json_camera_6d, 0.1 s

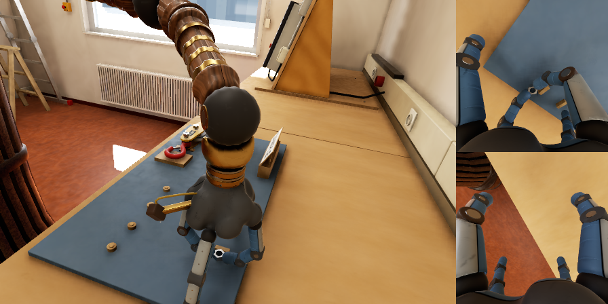R -435 117 56, -8 88 46, 2 46 -89, 195, tips 0 -110 179, 109 0 179, 0 109 179, -109 0 179. L -19 198 518, -8 88 47, -94 -22 26, 15, tips 0 16 162, 122 0 174, 0 -18 162, -127 0 171. Base. Camera 1416, 8 -88 -47
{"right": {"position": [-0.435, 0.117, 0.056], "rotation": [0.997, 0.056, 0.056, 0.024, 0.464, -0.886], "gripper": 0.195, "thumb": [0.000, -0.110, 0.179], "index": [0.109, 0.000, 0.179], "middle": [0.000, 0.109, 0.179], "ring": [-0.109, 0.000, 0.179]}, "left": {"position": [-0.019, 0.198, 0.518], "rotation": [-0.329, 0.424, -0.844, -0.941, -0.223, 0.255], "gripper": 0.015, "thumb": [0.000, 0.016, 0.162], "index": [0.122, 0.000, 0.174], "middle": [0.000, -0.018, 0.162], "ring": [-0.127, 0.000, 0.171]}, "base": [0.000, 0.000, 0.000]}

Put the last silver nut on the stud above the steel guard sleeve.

{"right": {"position": [-0.435, 0.116, 0.056], "rotation": [0.997, 0.056, 0.056, 0.024, 0.462, -0.886], "gripper": 0.195, "thumb": [0.000, -0.110, 0.179], "index": [0.109, 0.000, 0.179], "middle": [0.000, 0.109, 0.179], "ring": [-0.109, 0.000, 0.179]}, "left": {"position": [-0.021, 0.161, 0.528], "rotation": [-0.257, 0.437, -0.862, -0.963, -0.194, 0.189], "gripper": 0.000, "thumb": [0.000, 0.013, 0.160], "index": [0.116, 0.000, 0.177], "middle": [0.000, -0.014, 0.159], "ring": [-0.119, 0.000, 0.175]}, "base": [0.000, 0.000, 0.000]}
